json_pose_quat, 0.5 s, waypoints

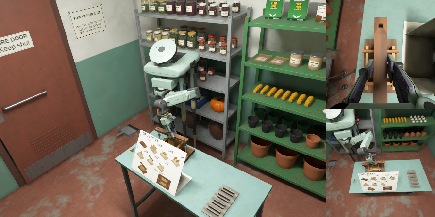R 624 309 996, 5 36 -93, 99 -13 0, 33. Base. Camera 1846 1038 2105, -71 -46 -53, -49 87 -10
{"arm": {"position": [0.624, 0.309, 0.996], "rotation": [0.122, -0.739, -0.647, -0.139], "gripper": 0.033}, "base": [0.000, 0.000, 0.000]}

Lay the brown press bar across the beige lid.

{"arm": {"position": [0.623, 0.309, 0.973], "rotation": [0.122, -0.740, -0.647, -0.139], "gripper": 0.000}}
